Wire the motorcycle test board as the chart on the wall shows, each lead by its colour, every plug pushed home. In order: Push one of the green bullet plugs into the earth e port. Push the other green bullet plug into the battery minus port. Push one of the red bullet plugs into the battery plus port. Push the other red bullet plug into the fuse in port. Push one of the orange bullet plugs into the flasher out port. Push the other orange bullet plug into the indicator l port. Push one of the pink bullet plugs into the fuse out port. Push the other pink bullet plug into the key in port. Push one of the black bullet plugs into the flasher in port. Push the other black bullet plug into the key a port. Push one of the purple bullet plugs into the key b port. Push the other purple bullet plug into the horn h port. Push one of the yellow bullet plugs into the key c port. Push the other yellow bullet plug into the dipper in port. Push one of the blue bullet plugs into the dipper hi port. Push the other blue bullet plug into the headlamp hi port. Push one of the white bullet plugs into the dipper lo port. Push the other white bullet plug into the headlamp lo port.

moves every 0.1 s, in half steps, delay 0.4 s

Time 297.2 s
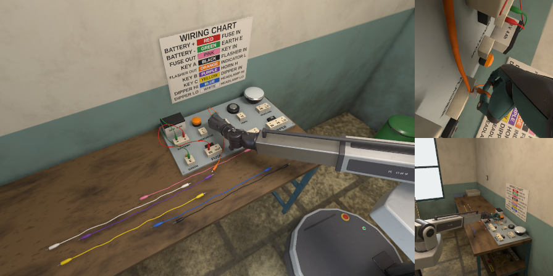C550 R511692448519532593402497521000t516537604i520556603m507533570r492529564l483531557e551667388

hold
R501504504
R499504504
R500504503
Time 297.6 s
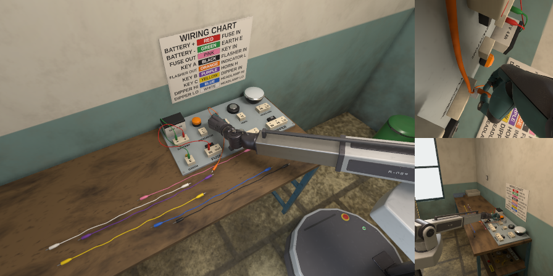C550 R511693448519532593402497521000t515538604i519556603m507533570r492529564l483531557e551668388

hold
hold
hold
hold
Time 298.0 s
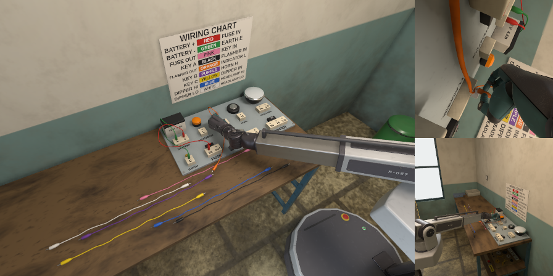C550 R511693448519532593402497521000t515538604i520556603m507533570r492529564l483531557e551668388

hold
hold
R499504501
R499504501500500497500
R500502500
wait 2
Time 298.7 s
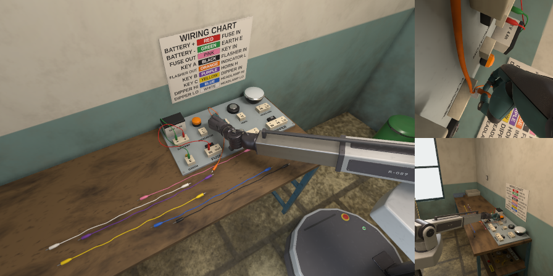C550 R511693448519532593402497521000t515538604i520556603m507533570r492529564l483531557e551668388

R503502503
R501504504
R500504506
R497504503
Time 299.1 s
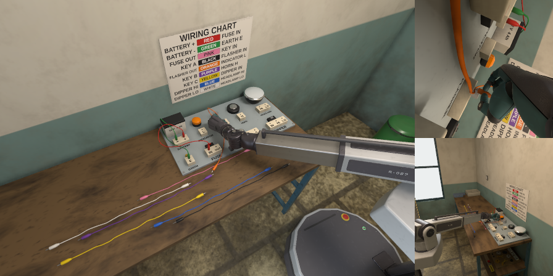C550 R511693448519532593402499521000t515538604i520556603m507533570r492529564l483531557e551668387

hold
R500506500
hold
R501506501
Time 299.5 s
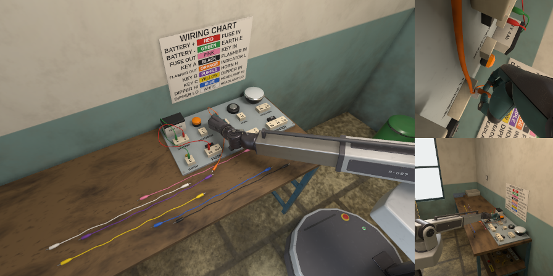C550 R511693448519532593402499521000t515538604i520556603m507533570r492529564l483531557e551668388

hold
hold
R500504503
hold
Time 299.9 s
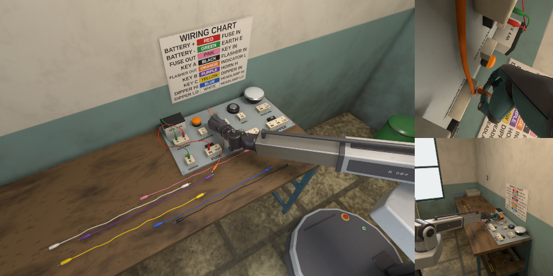C550 R511694448519532593402499521000t515538604i520556603m507533570r492529564l483531557e551668388

hold
Rt505515491i503487491m500500501
Rt506522483i504480483l501500502
Rt507525480i506478480l501500501
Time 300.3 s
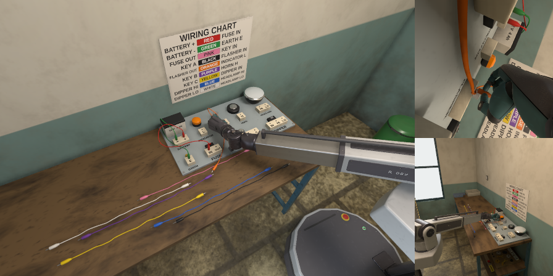C550 R511694448519532593402499521000t515538604i520556603m507533570r492529564l483531557e551669388

Rt507526479
R500506503m500500499
R499510504i506478479
R499514504
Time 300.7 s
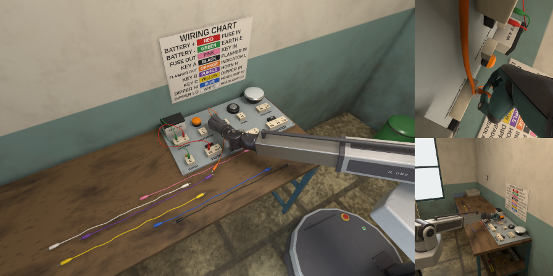C550 R511694448519532593402499521000t515538604i519556603m507533571r492529564l483531557e551669388

R499516504
R500518506
R500520506
R500522506
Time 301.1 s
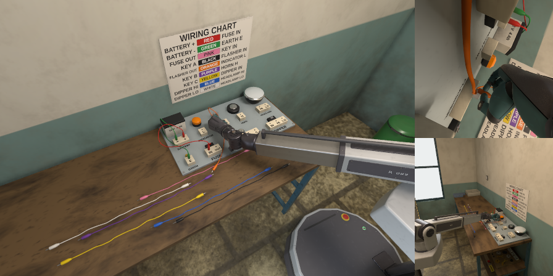C550 R511694448519532593402499521000t515538604i519556603m507533570r492529564l483531557e551669388

R501518504
R501518504
hold
R500518506
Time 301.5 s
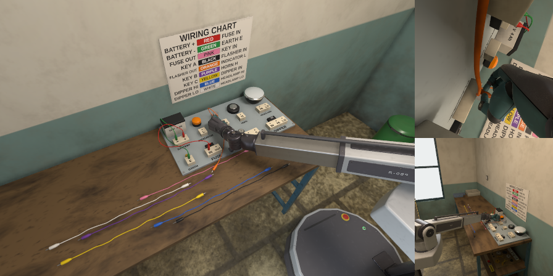C550 R511696449519532593402499521000t514538604i519556603m507533570r492529564l483531557e550670388

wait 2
R500510503t507522483i505480483r500500498l501500500
R500502503499500499500t506518487i504483487l501500499
R500500503489500500500t506514491i503487491m500499499
R500496503476500504500t505509494i502491494
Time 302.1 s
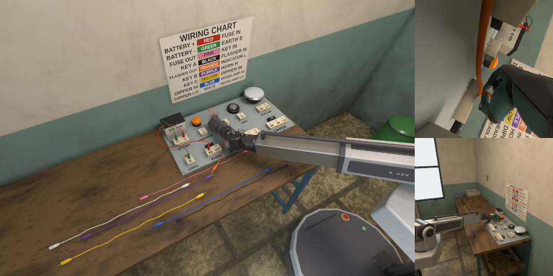C550 R511696448519532593402498521000t514538604i519556603m507533570r492529564l483531557e550671388

R501494504467500507500t504507496i501493496
R501492504466500509500t503506496i501494496
R501494504477500506500t503505496i501495497m500501501l500500501
Rt502505497r499500500
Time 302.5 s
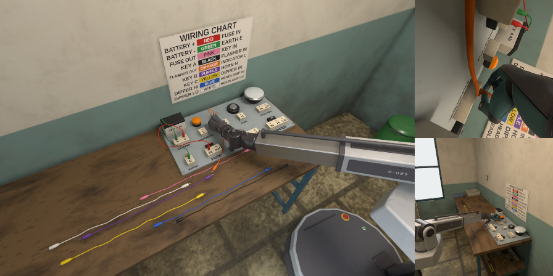C550 R511696448519538591402499521000t514538604i519556603m507532569r492529563l483531556e551669389

R500498503t501505497i501496498m500501502l501500502
Rt501504497i501497498m500500503r499501501l501500503
R500498503t500503498i500498499r500501501
Rt500501499i500499499m500500499r500500499l500501500
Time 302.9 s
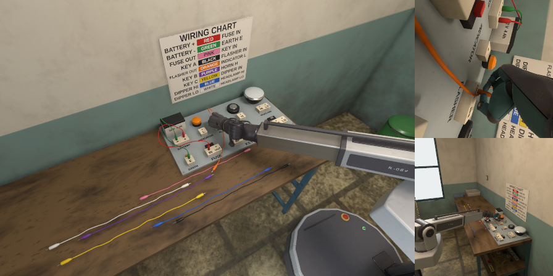C550 R511696448517554582402499521000t516537605i519556603m507532569r492529563l483531556e552661393

Rt499500500i499500500l500500498
Rt500499500i500501500
hold
Rt500498500i500502501
Rt500496501i500503501
Rt499493500i498508502m500500504r500500503l500500502
Rt500495499m499502509r500499506l500500509
Rt501499498i499504500r499501509l500500507
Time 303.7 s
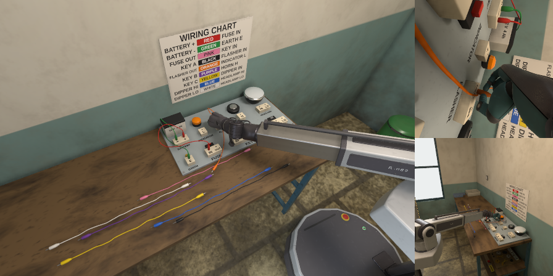C550 R510696448517555582402499521000t517536605i519557603m507533570r492529564l482531556e552660393

R501498499t501501499m500500508l500501509
R500492489497500500500m500501506r500501505
R496482476496500501500m500502507r500501503l500502505
R494460466492500503500r500501503l500502504
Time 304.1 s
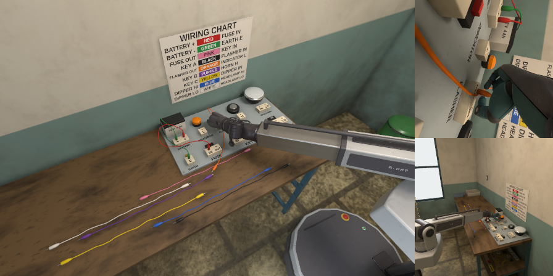C550 R510696448517555582402499521004t516529605i518565605m507533576r492528568l482530561e552660393

R493436462489500503500l500501502
R494426472487500501500m500501502r500501502l500501502
R497432486487500501500
R499458496
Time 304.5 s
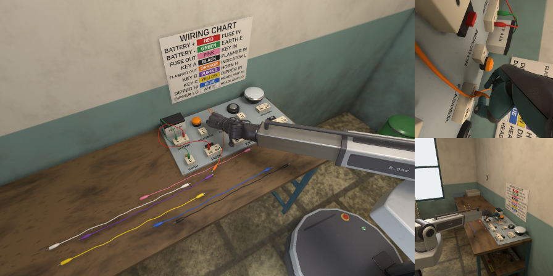C550 R510693445516557581402499521004t517531604i518565605m507535584r492530575l482532567e552658391

hold
R501498501l501500501
hold
R503500500497500503500
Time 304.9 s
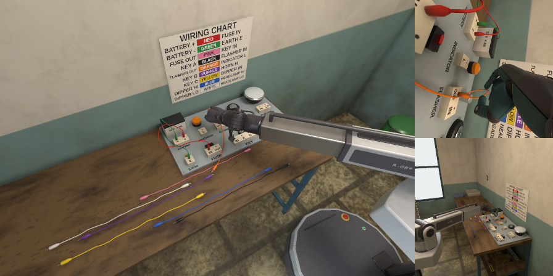C550 R509679439515564575402499521005t517531604i518565605m507536587r492531578l481533570e551643388

R503496486484504504500
R506490469472510506500
R506486452460514509500
R506484441453516513500
R507488434449518517500
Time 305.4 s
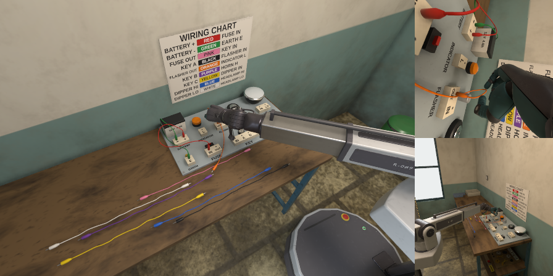C550 R509678439515565575402499521005t517531604i518565605m507536587r492531578l482533570e552641388

R507492431449518517500
R507504425448518518500
R508516421449518520500
R508536415449518523500
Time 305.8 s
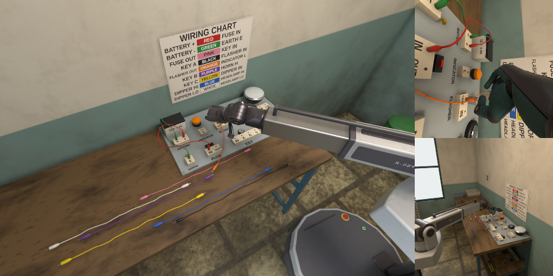C550 R509677430516580558404499528005t517531604i518565605m507536587r492531578l482533570e552633386

R508554415452518523500
R507574422459516521500
R507582434468512518500
R506576452476508513500
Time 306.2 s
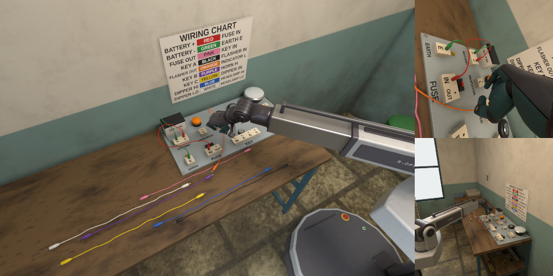C550 R510678410507598518410499543005t517531604i518565605m507536587r492531578l482533570e556628383

R504558470487504507500
R504536484494502503500
R503516494
R501506499499500501500
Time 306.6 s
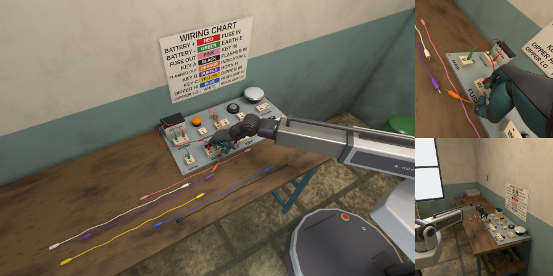C550 R511690394494599491415499552005t517531604i518565605m507536587r492531578l482533570e563641377

hold
hold
hold
R484508487504500496500
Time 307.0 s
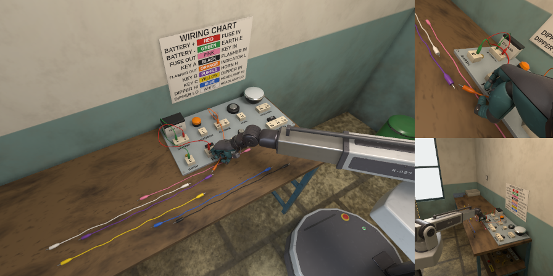C550 R511701387489598483416500555005t517531604i518565605m507536587r492531578l482533570e565649375

R472520475508500494500
R473532476508500494500
R483536483506500497500
R493532493
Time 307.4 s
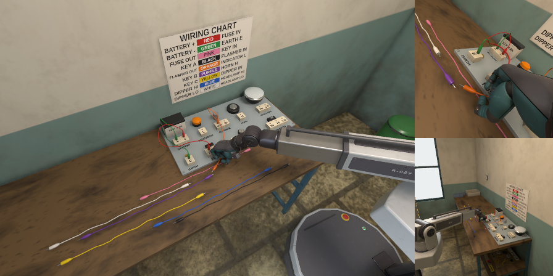C550 R511702387489598483416500555005t517531604i518565605m507536587r492531578l482533570e565650375

R500520500
R501512501
Rt500503500i500499501
Rt500505500i500497501
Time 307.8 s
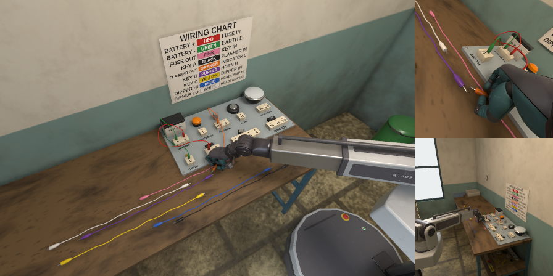C550 R506709382492599488416500555005t517531604i518565604m507536587r492531578l482533570e559654369

R501508504
Rt500504500i500497501
Ri500497501
Rt500498500i500501501
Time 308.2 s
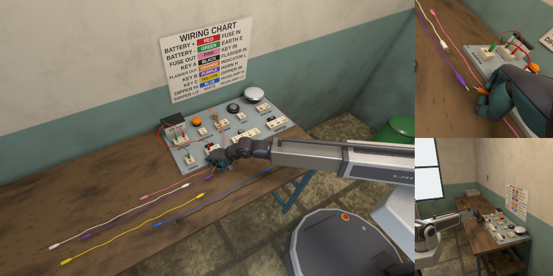C550 R506710382491599489416499555002t517532604i519562603m507536587r492531578l482533570e559656368

Rt500501499i500498500m500499498r500500498l500499499
Rt501504498i501496499m500498496r500499496l501499496
Rl502499496
Rm500498496r500499496l502500496
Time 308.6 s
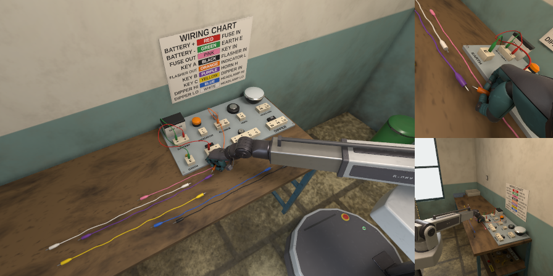C550 R506710382491599489416499555000t517535604i519559603m507536587r492531578l482533570e558656368

Rt500504498i500496499m500498496r500499496l502500496
Rm500498496r500499496l501499496
Rt500504498m500499496r500499496l501499496
R503504503t500507497i501493497m500499496r500499496l500499496
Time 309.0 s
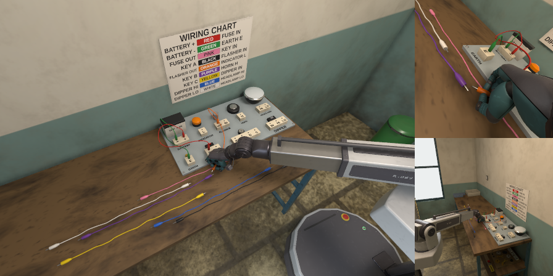C550 R506710382491599489416499555000t518536603i520558603m507535584r492530575l483531566e558656368

R503500503t501510495i502490495m500499496r500499496
R503492503m500499496r500499496l500500498
R501484501m500499496r500499496l500501498
R501480501t501509495i501492496m500499496r500500496
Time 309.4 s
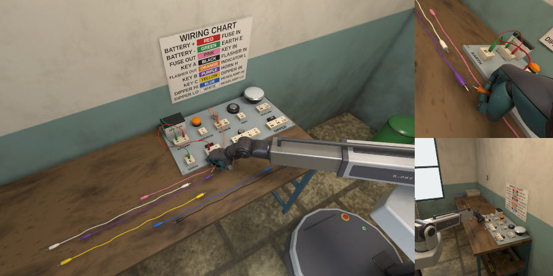C550 R506710382491599489416499555000t518537603i519558603m507533579r492529571l484531561e558656368

R501480501t501506497i501495498m500500496
R501484501t501505497i501496498
R501490501m500501498r500501498
Rt500505497
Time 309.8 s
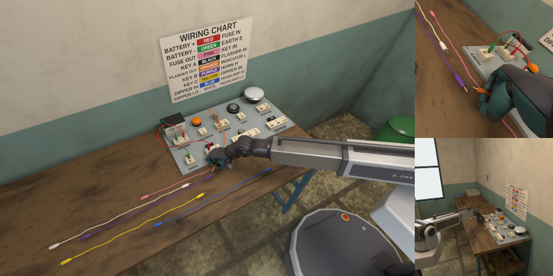C550 R506708382492599488416500555000t518537604i520557603m507532574r492528566l483531558e558655368

R500498503m500500499
hold
hold
hold
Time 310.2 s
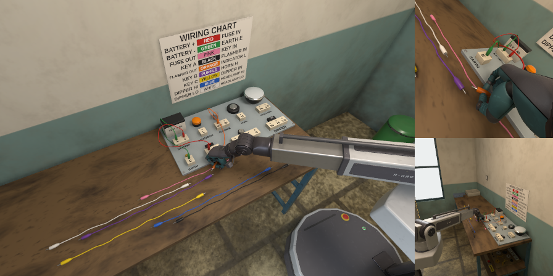C550 R506705382492599488416500555000t518537604i520558604m507532571r492529565l483531557e559652368

R501490501
R501478501
R500468503501498499500
R500458506504492496500
R499438507513482493500
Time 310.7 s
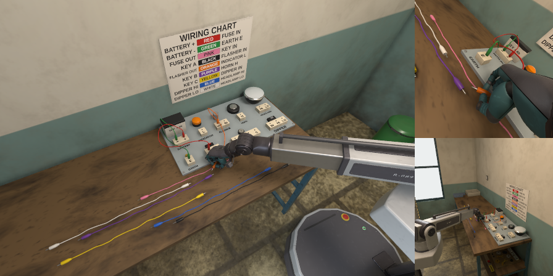C550 R506705382492599488416500555000t517537604i520558604m507532570r492529564l483531557e559652368

R497420511520470489500
R496410516527460487500
R493408521531456489500
R489418528531454491500
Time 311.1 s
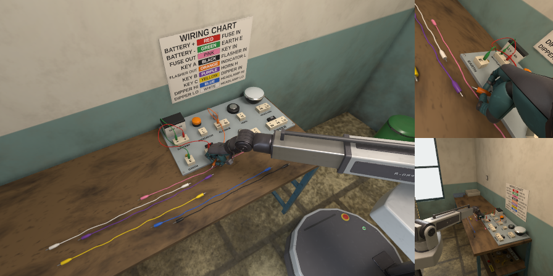C550 R506700382493599489416500554000t517537604i520558604m507532570r492529564l483531557e558646369

R486430540534454494500t501505497
R482448558534454497500i501494497
R476464575534454500500t502507496i501493496
R469482591534454503500t501508495i501492495
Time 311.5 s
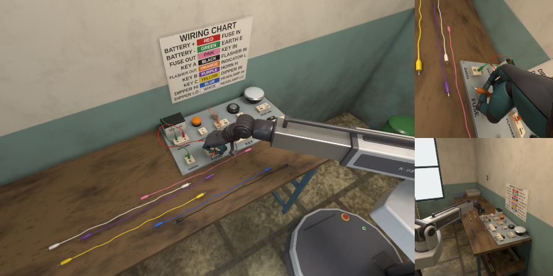C550 R505680386502600508404500528000t517537604i520558604m507532570r492529564l483531557e555630370

R466494602534454506500t501509495i501491495
R465500609534454508500t501510494i501490494
R466502610533454513500t501511494
R468510606533454515500
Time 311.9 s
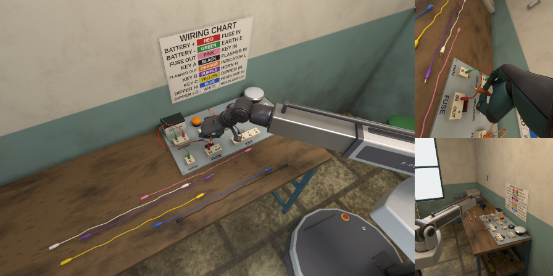C550 R501668398498594533400500494000t518537604i520558604m507532570r492529564l483531557e553621378

R471524598530454518500l501500500
R479552575525460517500
R486574551521468516500
R494584525514478511500
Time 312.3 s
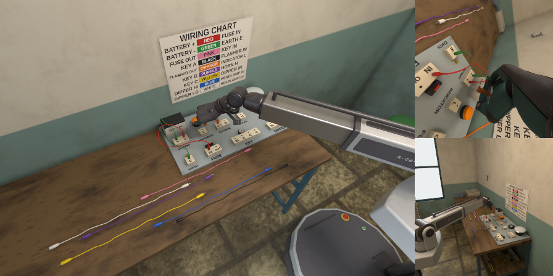C550 R492667421478583551408500461000t518537604i519557603m507532570r492529564l483531557e550624398

R500576508507488507500t501507496i501493496r499500498
R503552500t501505498i501496498m500500499
R503528500
R501514501t501505497r500500499
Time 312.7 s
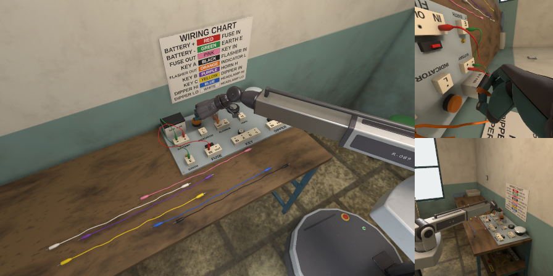C550 R487675436456570556422500438000t517537604i519557603m507532570r492529564l483531556e550638416

R501508501i501495497m500500501
R501504501
hold
hold
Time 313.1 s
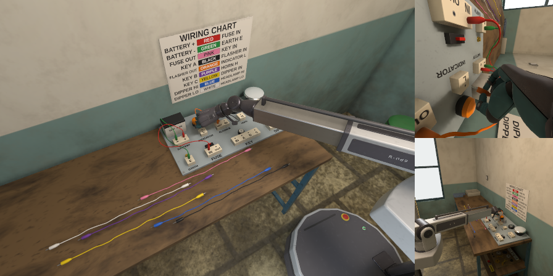C550 R486689438449565556427500432000t517536605i519558604m507532569r492529564l483531556e551650418

hold
hold
R500500500
hold
R500498500
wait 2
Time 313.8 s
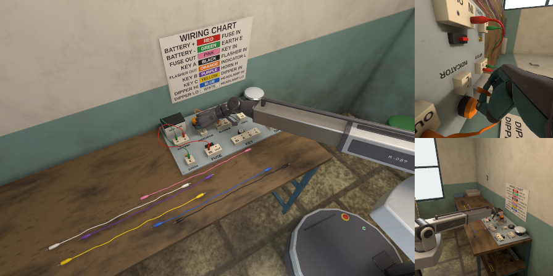C550 R486690438449565555427500432000t518536604i519558604m507532570r492529564l483531556e551651418

hold
R497506508496500501500
R493514516492500503500
R493514513
R499510504
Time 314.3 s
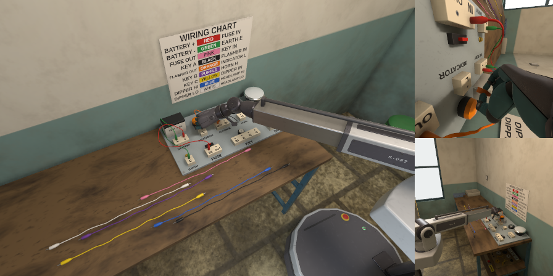C550 R486690438449565555427500432000t518536604i519558604m507532570r492529564l483531556e551651418

hold
hold
R501500501
hold
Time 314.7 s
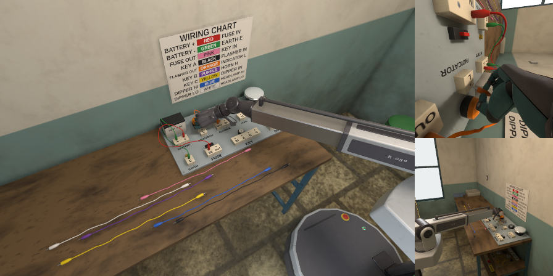C550 R484693440448567553427497432000t518536604i519558604m507532570r492529564l483531556e550653421

hold
hold
R503498500497500503500t501504498i500496498l500500502
R506496500496500504500m500500502r499501500
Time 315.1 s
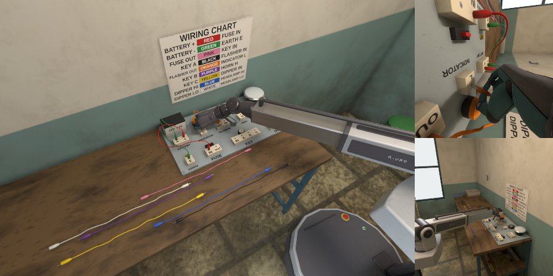C550 R484693440448567553427497432000t518536604i519558604m507532570r492529564l483531556e550654421

R506498500t501503498m500501503r499501501l501500504
R504500499i501497498m500501504r499500502l501500504
R503504500m500501504r500500502l501500504
R503504500501500501500r500500502l501500504
R504502499509500508500t500502499m500500503
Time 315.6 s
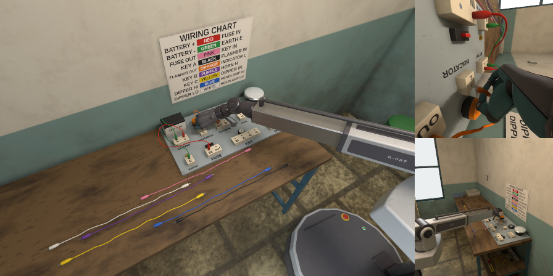C550 R485693440447567552427495432000t518536605i519558604m507532571r492529564l483531557e551654421

R506498494518502516500r500500501
R507498496525502520500l500500502
R508500494525502520500t500503498r500500499
R508500497518502513500i500497499
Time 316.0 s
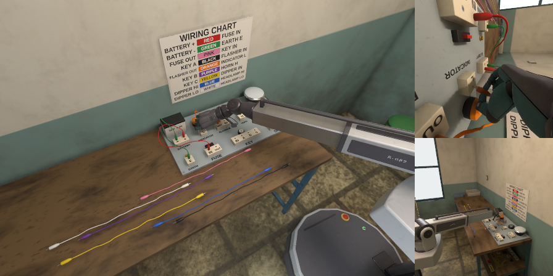C550 R485694439446566552427494432000t518536604i519558603m507533575r492529568l483531560e551655421

R508500497511500506500i500496498
R507500496i500497499
R507500496501500499500
R504500499
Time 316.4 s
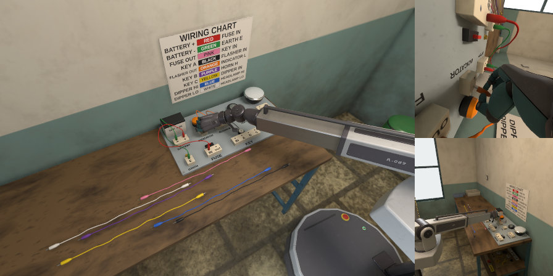C550 R486693438440550562427496432000t518536605i519558603m507533577r492529570l483531562e556661414

Rm500501501
hold
hold
R500500500503500500500t500505498i501494497m500500499
